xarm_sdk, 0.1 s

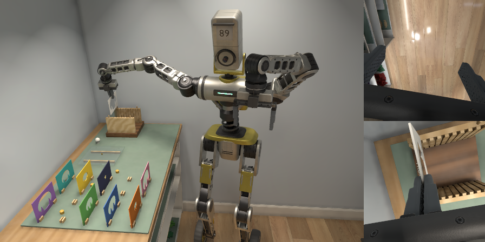R -31 -781 257, -32 -9 -94, -26 96 0, 2. L 500 196 431, 0 0 -100, 0 100 0, 110. Base. Camera 1421 325 860, -84 -36 -41, -38 93 -4
right.set_servo_cartesian([-31.0, -781.3, 256.6, -180.0, -19.3, -164.8])
right.set_gripper_position(18)
left.set_servo_cartesian([499.7, 196.5, 430.6, -180.0, 0.0, -179.9])
left.set_gripper_position(850)
base.move(0.0, 0.0, 0.0)

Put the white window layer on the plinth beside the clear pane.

right.set_servo_cartesian([-30.3, -781.3, 246.3, -179.9, -18.9, -164.8])
right.set_gripper_position(0)
left.set_servo_cartesian([499.7, 196.4, 430.8, -180.0, 0.0, -179.9])
base.move(0.1, 0.0, 0.0)
